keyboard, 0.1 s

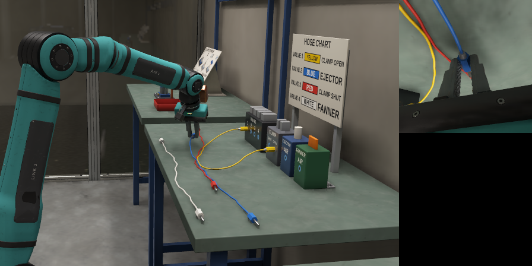R -11 419 1782, 9 91 41, -97 0 23, 16. Camera 463, 1 23 97, 100 -3 0

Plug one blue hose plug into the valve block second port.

> d8 r11 w1 e4 x16
